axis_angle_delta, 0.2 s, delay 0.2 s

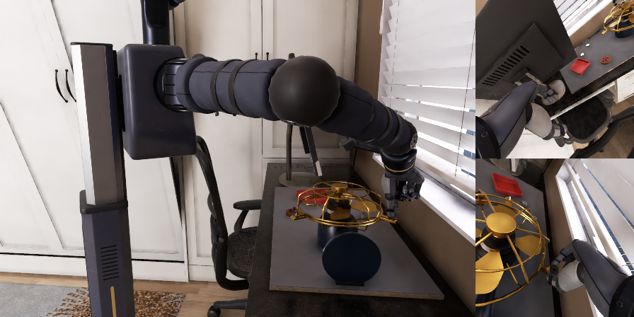R 525 -405 143, 0 0 -100, 88 47 0, 8, tips 14 31 124, 15 63 125, 7 45 63, -10 43 56, -22 42 51. L 409 322 325, 0 0 -100, -87 49 0, 56, tips 15 -11 125, 24 -82 125, 6 -82 125, -10 -40 66, -22 -39 59. Base. Camera -117 -932 454, 41 88 -23, 91 -42 -2

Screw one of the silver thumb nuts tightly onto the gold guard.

right position: 0.0 0.0 -0.1; rotation: -0.01 0.00 -1.00 28.9; gripper: 0.0; thumb: 0.2 1.8 -0.6; index: 0.3 -1.7 -0.6; middle: 0.0 0.0 0.0; ring: 0.0 -0.1 0.0; little: 0.0 0.0 0.0
left position: 0.0 0.0 0.0; gripper: 5.6; thumb: 0.0 0.0 0.0; index: 0.0 0.0 0.0; middle: 0.0 0.0 0.0; ring: 0.0 0.0 0.0; little: 0.0 0.0 0.0
base: 0.0 0.0 0.0
